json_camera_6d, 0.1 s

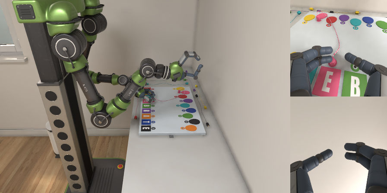R 244 -154 913, 90 -37 -24, -44 -78 -45, 25, tips 0 -22 130, 12 20 131, -12 20 131. L 65 11 1424, 87 34 36, 12 56 -82, 25, tips 0 22 129, 12 -20 130, -12 -20 131. Base. Camera 1629, -3 -87 -50
{"right": {"position": [0.244, -0.154, 0.913], "rotation": [0.023, -0.510, 0.860, -0.439, -0.778, -0.449], "gripper": 0.025, "thumb": [0.000, -0.022, 0.130], "index": [0.012, 0.020, 0.131], "middle": [-0.012, 0.020, 0.131]}, "left": {"position": [0.065, 0.011, 1.424], "rotation": [0.484, -0.754, -0.445, 0.119, 0.560, -0.820], "gripper": 0.025, "thumb": [0.000, 0.022, 0.129], "index": [0.012, -0.020, 0.130], "middle": [-0.012, -0.020, 0.131]}, "base": [0.000, 0.000, 0.000]}

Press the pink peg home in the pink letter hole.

{"right": {"position": [0.232, -0.147, 0.959], "rotation": [0.054, -0.608, 0.792, -0.349, -0.755, -0.556], "gripper": 0.025, "thumb": [0.000, -0.021, 0.130], "index": [0.012, 0.020, 0.131], "middle": [-0.012, 0.020, 0.131]}, "left": {"position": [0.058, 0.007, 1.420], "rotation": [0.482, -0.754, -0.446, 0.118, 0.560, -0.820], "gripper": 0.026, "thumb": [0.000, 0.022, 0.130], "index": [0.012, -0.020, 0.131], "middle": [-0.012, -0.023, 0.135]}, "base": [0.000, 0.000, 0.000]}
